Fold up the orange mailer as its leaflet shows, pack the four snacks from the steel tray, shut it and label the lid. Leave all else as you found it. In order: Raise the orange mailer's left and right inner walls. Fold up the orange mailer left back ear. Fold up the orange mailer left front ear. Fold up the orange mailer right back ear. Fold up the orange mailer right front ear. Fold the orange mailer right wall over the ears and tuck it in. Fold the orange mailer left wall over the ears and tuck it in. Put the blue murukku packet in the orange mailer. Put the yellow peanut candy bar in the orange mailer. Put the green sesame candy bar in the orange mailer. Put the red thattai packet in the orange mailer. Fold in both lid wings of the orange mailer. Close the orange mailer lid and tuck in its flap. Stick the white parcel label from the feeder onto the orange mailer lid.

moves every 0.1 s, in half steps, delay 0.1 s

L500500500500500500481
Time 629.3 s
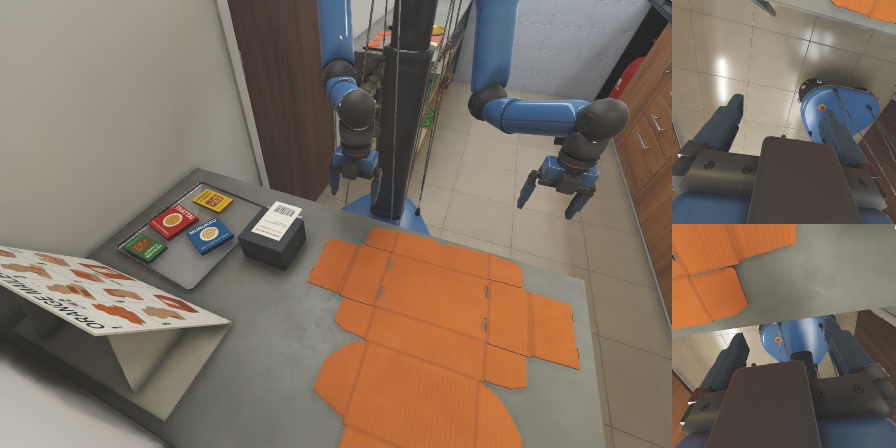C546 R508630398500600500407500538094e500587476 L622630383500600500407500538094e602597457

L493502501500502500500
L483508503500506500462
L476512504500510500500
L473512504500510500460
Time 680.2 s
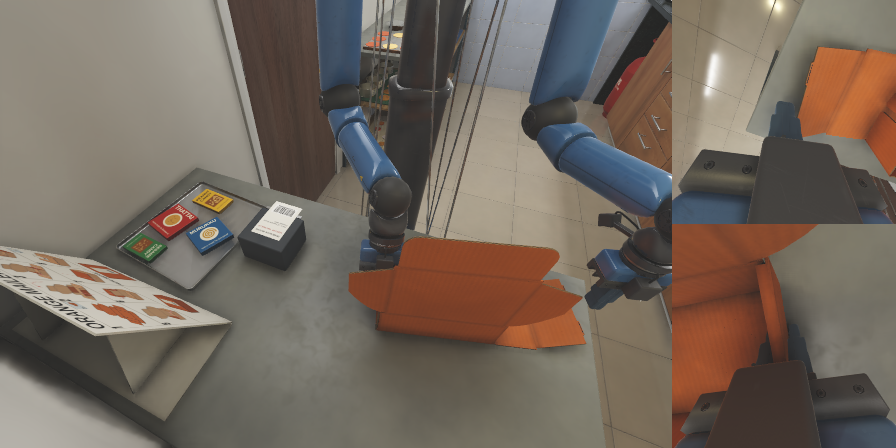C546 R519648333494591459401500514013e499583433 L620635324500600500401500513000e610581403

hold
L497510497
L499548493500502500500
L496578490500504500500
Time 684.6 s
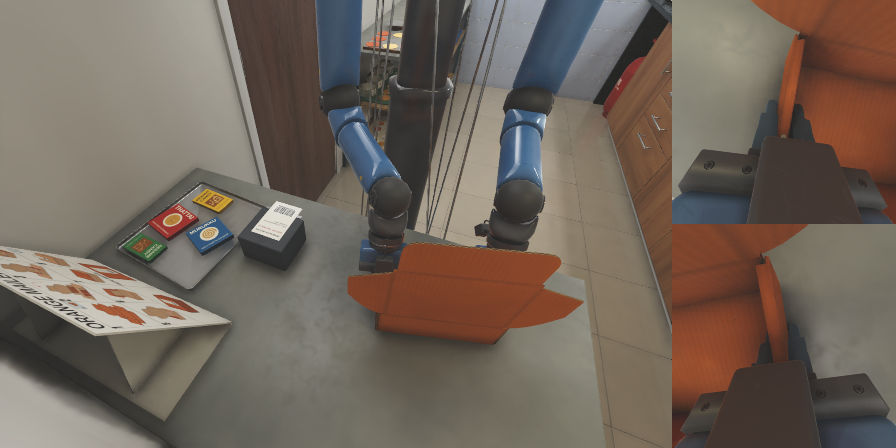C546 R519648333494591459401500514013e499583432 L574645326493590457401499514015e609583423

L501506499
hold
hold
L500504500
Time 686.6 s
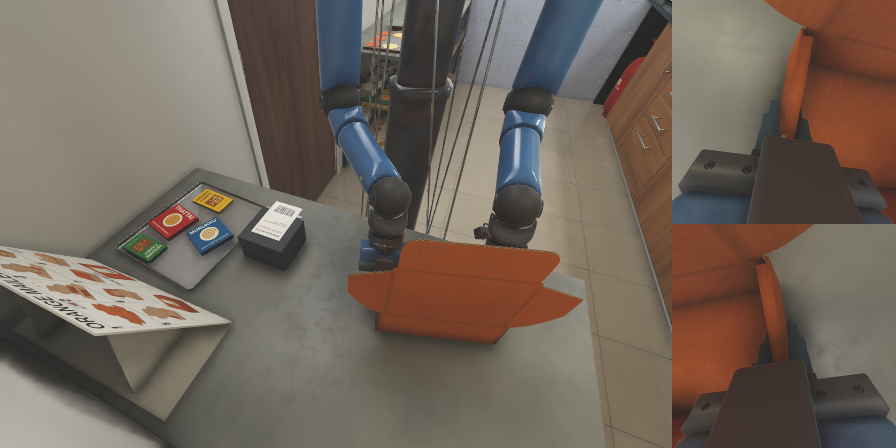C546 R519648333494591459401500514013e500583432 L574647326494591458401500514014e609583422

R500508497 L499506499
R499506499 L497502497
R499502499 L500500497
R499490499 L500496497
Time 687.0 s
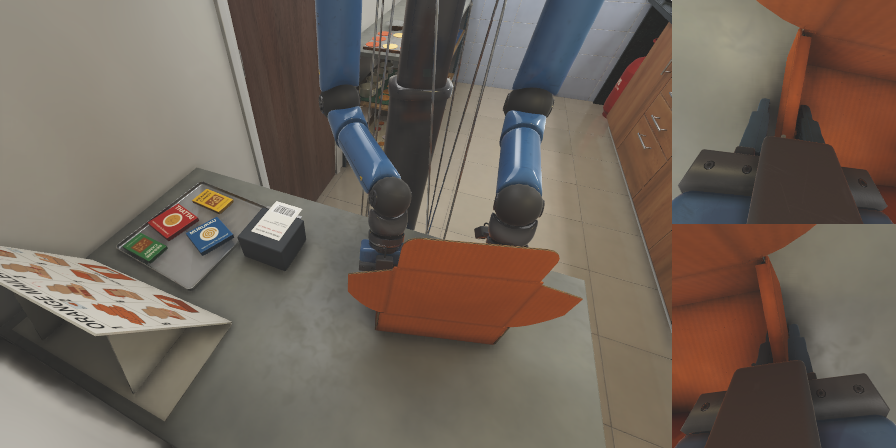C546 R519648333494591460401500514013e499583433 L574647326493591458401500515035e609583423

R499446499497502500500 L500488497
R494404500499502499522 L500478500
R476398513501504499500 L500472500
R451412524504508499507 L500472500
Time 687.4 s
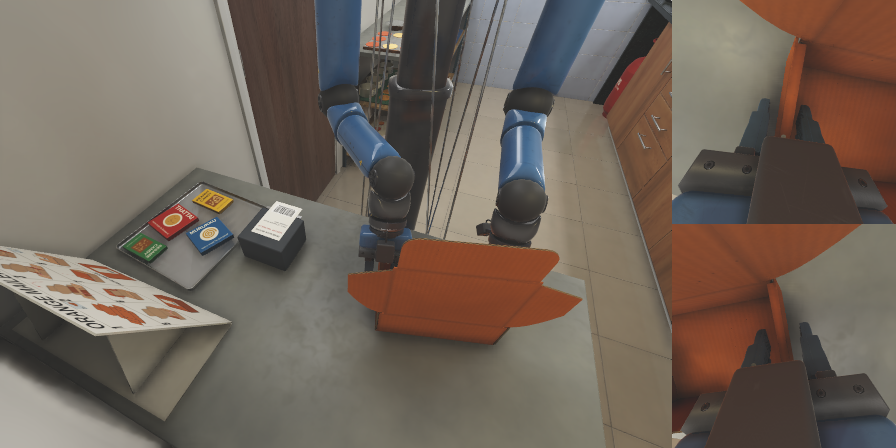C546 R516631334494591459401501516038e499583435 L574643325493590458401500515035e609583424

R422446535508514497500 L500472500
R402482544511518494507 L500472500
R393502548513520493500 L499472499
R390506551514522494506 L500474500
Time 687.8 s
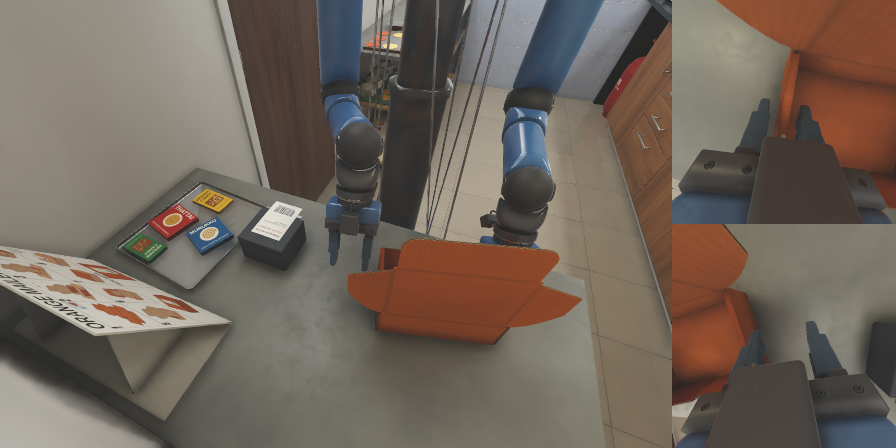C546 R497624343493594467404503528052e501582441 L574636325493590458401499515035e609583424

R390506551514522494500 L500474500
R393506551511520494507 L500472500
R391506552511520494500 L500472500
R391506552514520494507 L500472500
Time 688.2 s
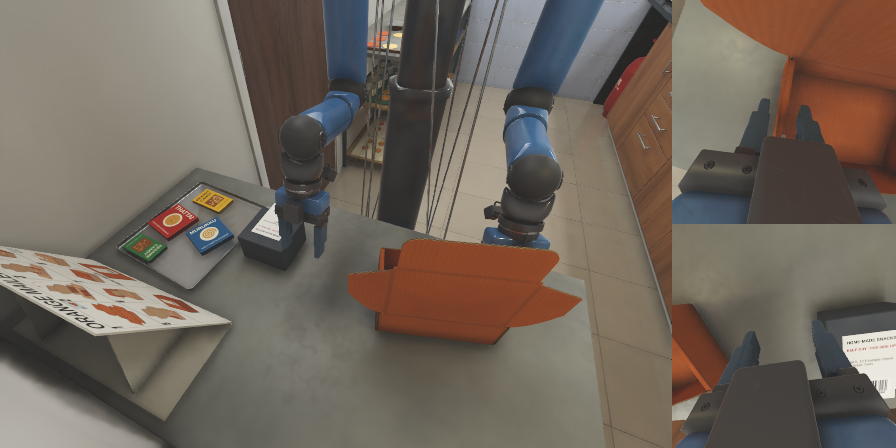C546 R473625353493597476410504542065e506582441 L574630326493590458401499515035e609583424

R390508551514522494500 L504474499
R391506550514522494507 L507476499
R391506550514520494500 L513478499
R390506551511520494506 L518482499
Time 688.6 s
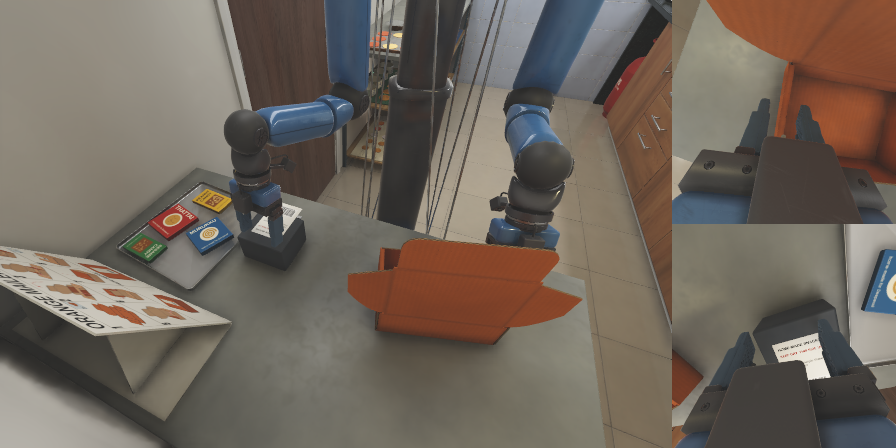C546 R449626364495599486417504556079e503583432 L576624325493590458401499515035e609583424

R391506552511520494500 L524488499
R391506552514520494507 L527494499
R390506551514520494500 L527496499
R395514548511520494500 L527498499
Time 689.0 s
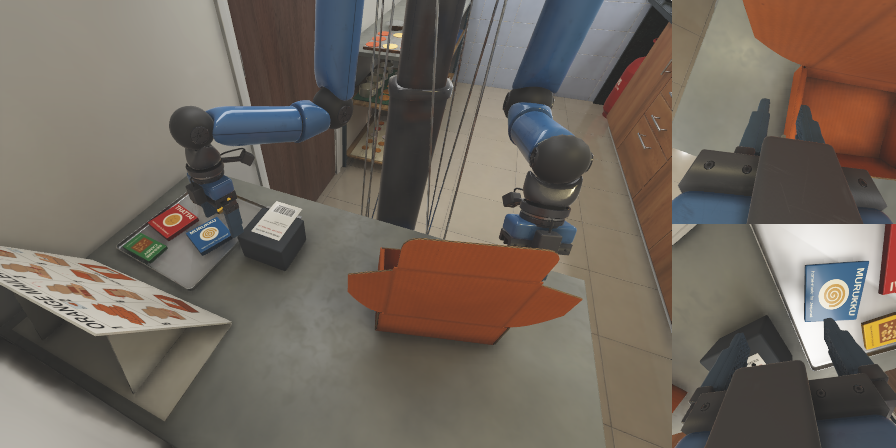C546 R425627375498600496427502568092e491582422 L582622325493590458401499515035e609583425

R425548535510514496500 L527500499
R456578521507508499500 L527502499
R482558510 L518502499
hold
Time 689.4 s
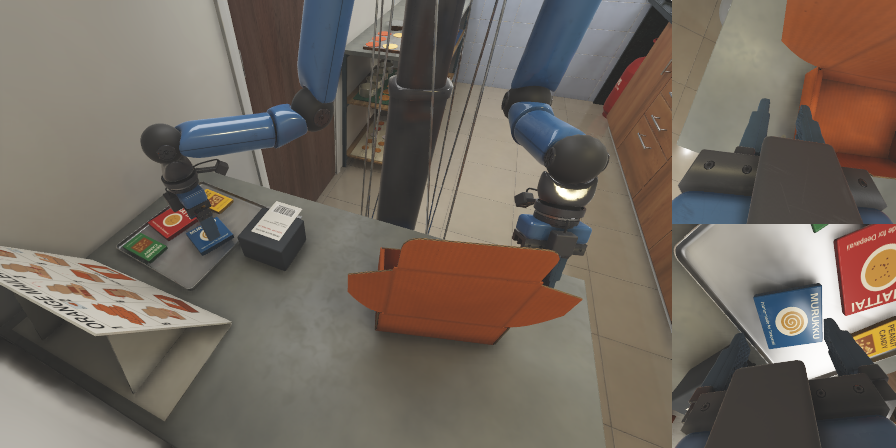C546 R414639380501600501432500574092e484581419 L586623325493590458401500515035e609583426

hold
hold
hold
R499502501
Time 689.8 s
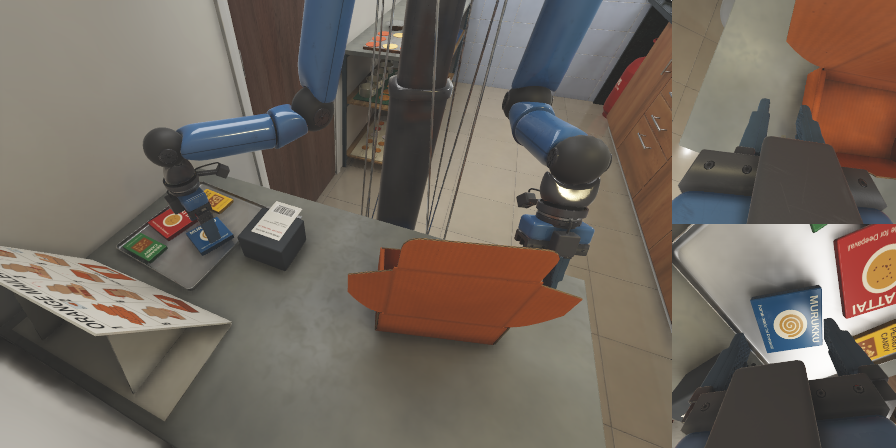C546 R414639380500600501432500574092e484581419 L587623325493590458401500515035e609583426

hold
R499500504
hold
hold
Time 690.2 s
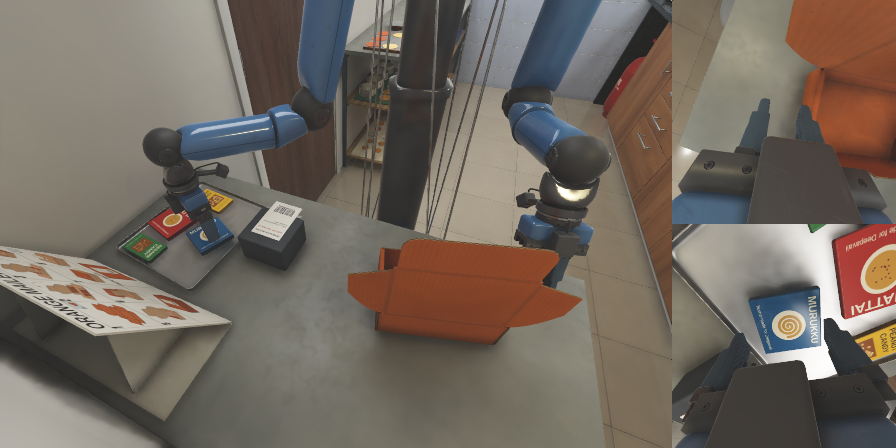C546 R414639381500600501432500574092e484581419 L587623324493590458401500515035e609583426

R499502501
R497518506500502500500
R496536510
R500544508
